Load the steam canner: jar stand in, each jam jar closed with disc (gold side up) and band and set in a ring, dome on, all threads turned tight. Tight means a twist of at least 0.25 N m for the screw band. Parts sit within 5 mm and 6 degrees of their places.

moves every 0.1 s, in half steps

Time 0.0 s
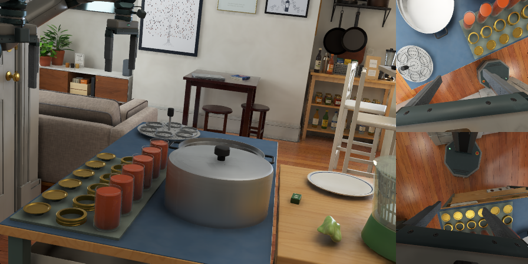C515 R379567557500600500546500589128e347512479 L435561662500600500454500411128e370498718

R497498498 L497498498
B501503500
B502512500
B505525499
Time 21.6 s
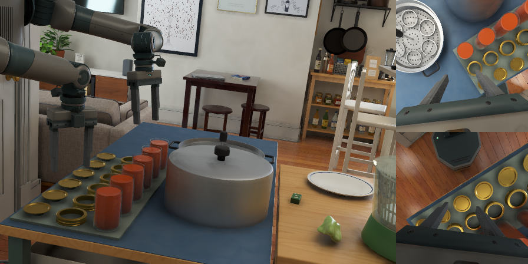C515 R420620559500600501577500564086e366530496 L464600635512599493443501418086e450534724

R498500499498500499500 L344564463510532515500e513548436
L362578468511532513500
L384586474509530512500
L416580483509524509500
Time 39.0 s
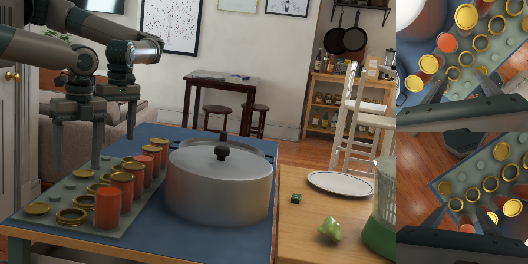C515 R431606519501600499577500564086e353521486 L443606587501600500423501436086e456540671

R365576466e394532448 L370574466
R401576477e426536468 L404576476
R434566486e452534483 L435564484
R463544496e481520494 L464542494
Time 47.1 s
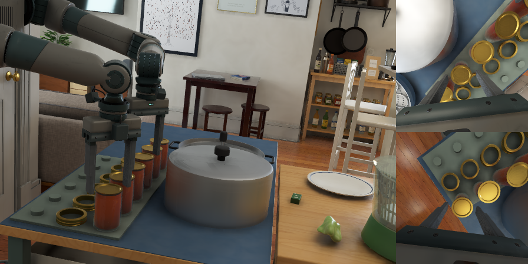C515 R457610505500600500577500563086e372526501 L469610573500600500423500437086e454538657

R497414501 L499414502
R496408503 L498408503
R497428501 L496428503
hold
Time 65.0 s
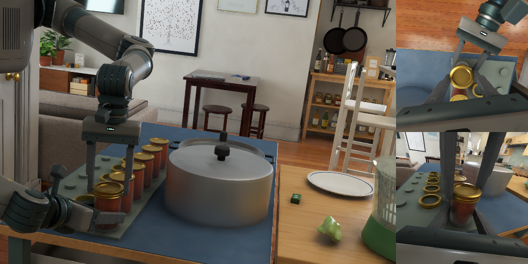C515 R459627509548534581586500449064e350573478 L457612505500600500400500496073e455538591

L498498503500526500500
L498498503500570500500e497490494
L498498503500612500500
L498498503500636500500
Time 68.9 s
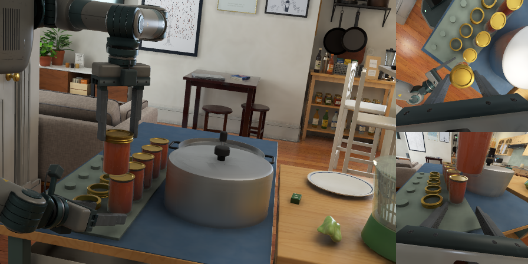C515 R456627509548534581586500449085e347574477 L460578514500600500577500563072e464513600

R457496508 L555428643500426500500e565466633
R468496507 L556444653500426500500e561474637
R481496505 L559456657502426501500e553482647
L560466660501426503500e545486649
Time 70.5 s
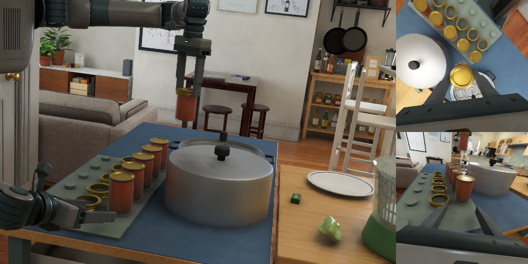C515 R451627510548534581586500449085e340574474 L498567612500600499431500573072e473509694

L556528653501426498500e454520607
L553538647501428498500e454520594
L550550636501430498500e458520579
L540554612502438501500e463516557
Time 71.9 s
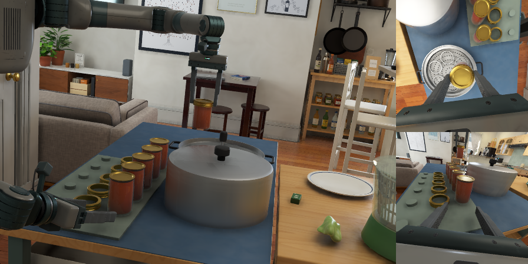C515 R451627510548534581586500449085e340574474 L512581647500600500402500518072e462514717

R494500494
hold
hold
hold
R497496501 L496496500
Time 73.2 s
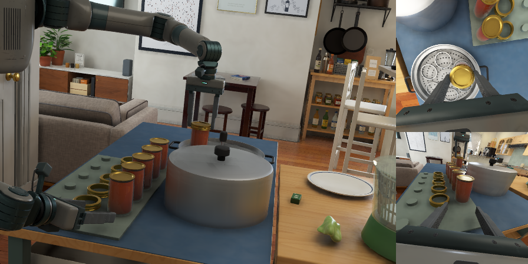C515 R450627510548534581586500449085e340574474 L512604646500600500402500518072e463520715

L496550500
L496528500
hold
L496502500500500500514
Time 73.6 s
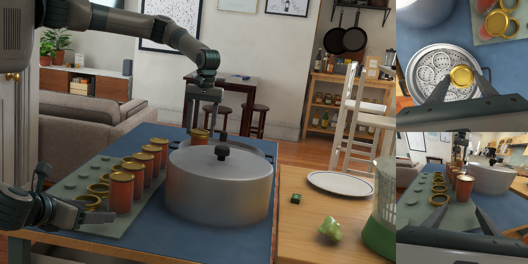C515 R450627510548534581586500449085e340574474 L512609646500600500402500518074e463523714

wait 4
L498498499
hold
hold
hold
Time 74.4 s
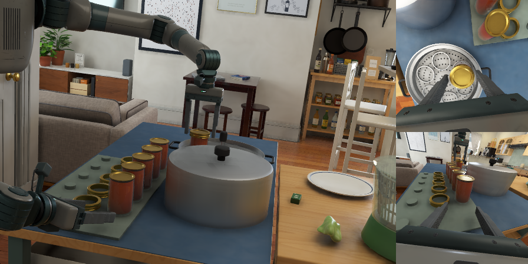C515 R450627510548534581586500449085e340574474 L512609646500600500402500518086e463523714

L493482496
L488462489e507482492
L474438465500494500500e509480489
L456426439500486500500e516480475
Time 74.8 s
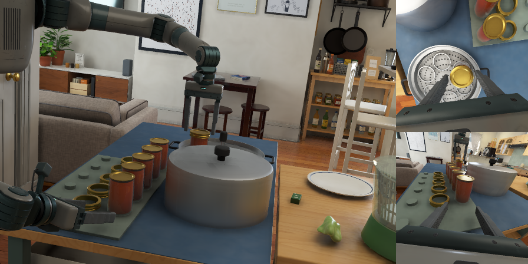C515 R450627510548534581586500449085e340574474 L510605644500600500402500517086e463521714

L435428404500466500500e528486454
L418442381500448500500e537490434
L409456364500430500500e545492415
L404468357500420500500
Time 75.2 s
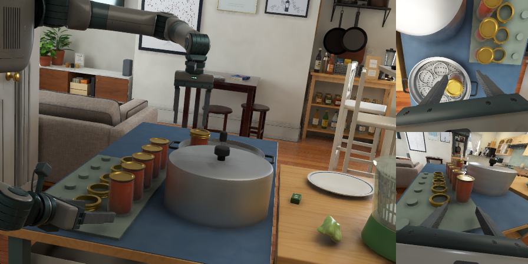C515 R450627510548534581586500449085e340574474 L500595627501600500400501494086e468519706

L402476356499412502500
L400482355499410502500
L399486356499408502500
L400492355499410502500e538510359
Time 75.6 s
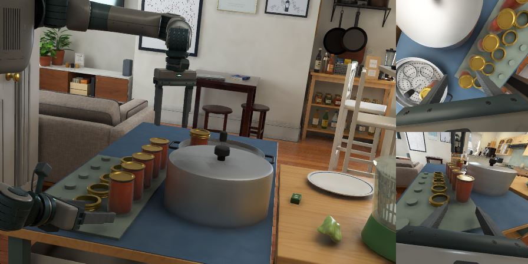C515 R450627510548534581586500449085e340574474 L485592604501600500415500448086e475520689

L400496355499410502500e532508353
L400498355499410502500
L399502354499408502500
L400504355500408500500
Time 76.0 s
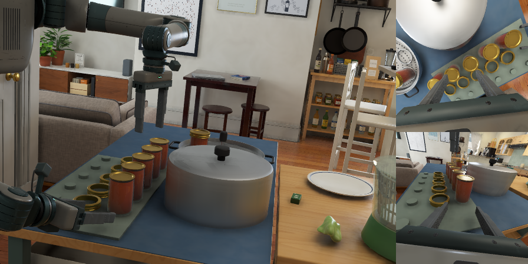C515 R450627510548534581586500449085e340575474 L470592581500600500450500413086e480521665

L400510355500408500500
L400516355500410500500e484524333
L401522357497410501500e473526336
L403530358497410501500e463532342
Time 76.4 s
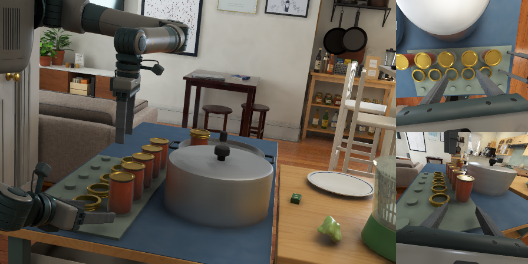C515 R450627509548534581586500449085e340574474 L454595557500600501498501400086e478525638

L408548366498410499500e454544353
L416568380498414499500e448556368
L435596407498428499500
L454614435498446499500
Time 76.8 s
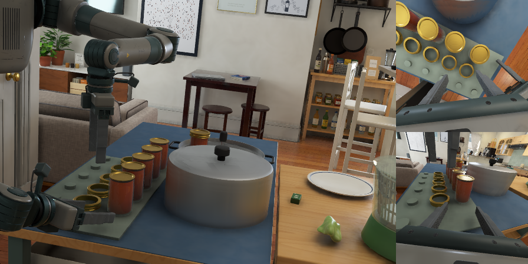C515 R450627509548534581586500449085e340574474 L441604537500600501544501410086e471532616

L476612466498466499500
L489594487
L498560499
hold
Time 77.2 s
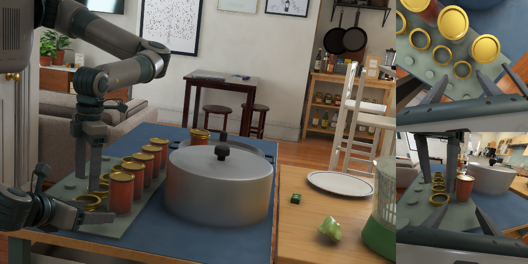C515 R450627509548534581586500449085e340574474 L437620532500600501556501417086e466543611

L501510503
hold
hold
hold
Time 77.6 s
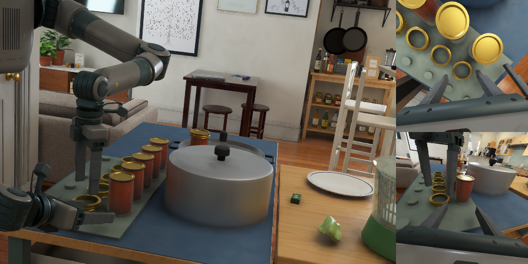C515 R450627509548534581586500449085e340574474 L438622532500600500557500418086e466544611

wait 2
L502498505
L503498506
hold
L502498505
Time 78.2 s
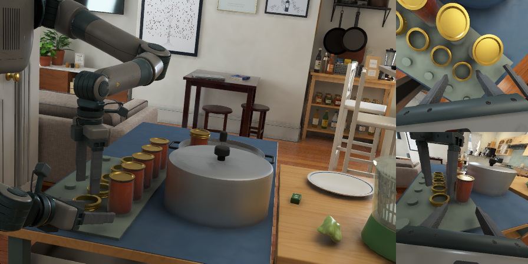C515 R450627509548534581586500449085e340574474 L438622532500600500557500418086e466544612

hold
hold
hold
L499512502
L499526502
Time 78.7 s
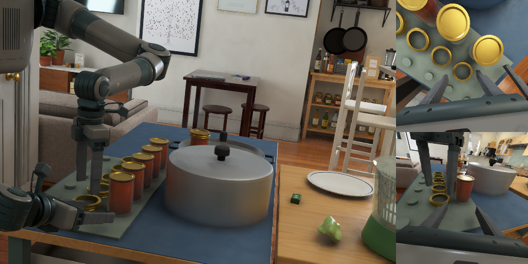C515 R450627509548534581586500449085e340574474 L438622533500600500557500418086e466544612

L500548500e490524497
L500560500e488530498
L500556500498500499500e488530498
L499544502e491524500
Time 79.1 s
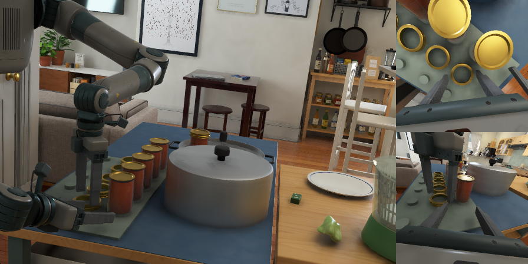C515 R450627509548534581586500449085e340574474 L438631532500600501556500417086e465548612

L499524502
hold
hold
hold
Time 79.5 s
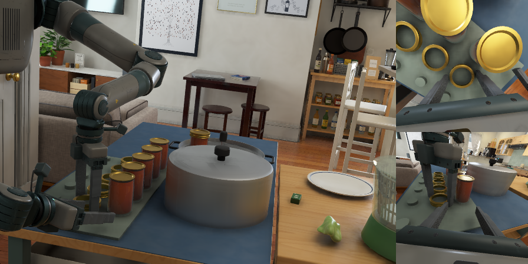C515 R450627509548534581586500449085e340575474 L438634532500600500557500417086e464550612

L498498503500500500481
hold
hold
hold
hold
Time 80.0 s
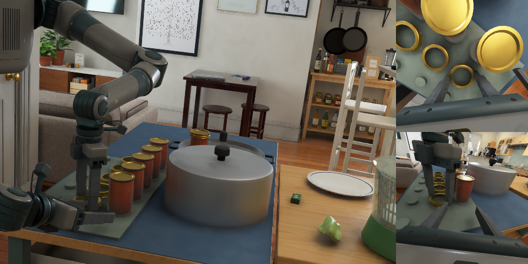C515 R450627509548534581586500449085e340575474 L438634532500600500556500417074e464550612

hold
L499494502
R500498504 L499484502
R506498515 L499460502
R514498528 L501430503
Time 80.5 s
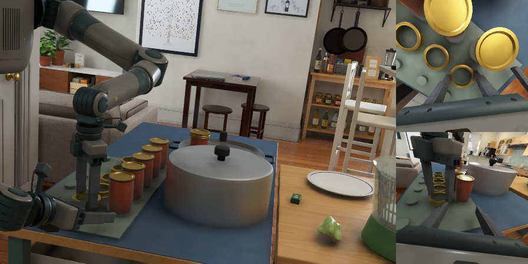C515 R451627510548534581586500449085e340575474 L438631532500600500557500418074e464549612

R529498555e528502516 L501394503500496500500
R542498576 L503368504500492500500
R551496593 L510352503500484500500e522418498
R554496599 L523350499501474503500e521416500
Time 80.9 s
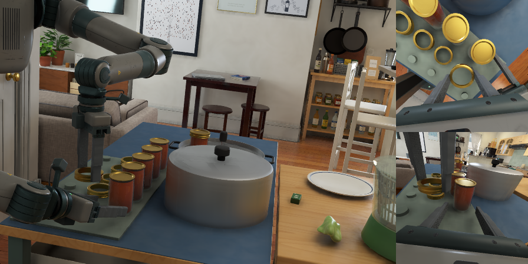C515 R457627521548534581586500449085e344575477 L439611532501600499561499421074e468539612

R546496585 L550374493501464503500
R535496565 L575408489502460501500
R521496540 L595462487500458500500
L600508485500460500500
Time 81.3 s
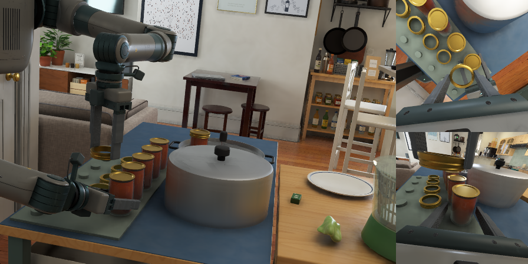C515 R463627531548534581586500449085e349577480 L451597530499600500577501436074e470529613

L582536489498466499500
L559542492499476497500
L532528495499486497500
R496498503498500499471 L514514499
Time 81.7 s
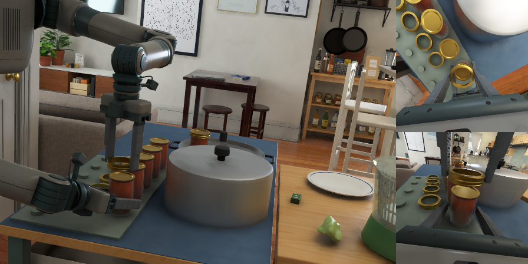C515 R463627532548534581586500449085e350577481 L460603528499600500584500446074e470532613

L503504502
hold
R499498502500500500500
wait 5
R500498504 L497498501
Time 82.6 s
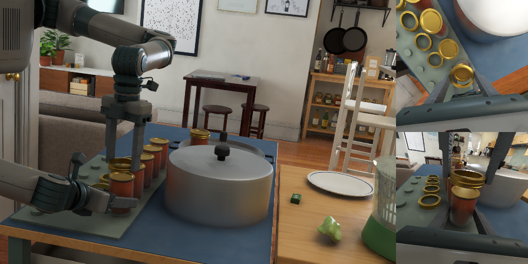C515 R463627532548534581586500449064e350577481 L461604528500600500585500447074e470533613

hold
hold
hold
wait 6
L501504503
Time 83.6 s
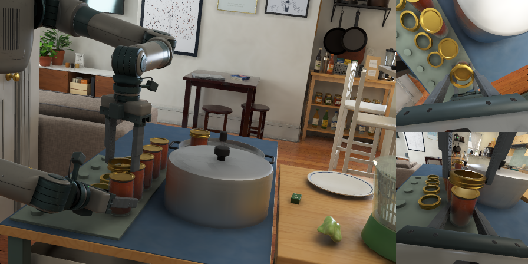C515 R463627532548534581586500449064e350577481 L461604528500600500585500447074e470533613

L501510503
L501520503
L501526503
L501528503
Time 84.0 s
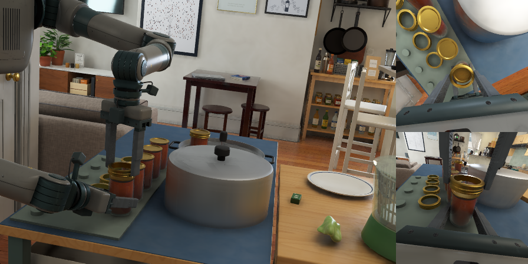C515 R463627532548534581586500449064e350577481 L461607528500600500585500447074e469534613

L501528503e496510495
L499522502
L499516502498506499500
L499510502498544499500
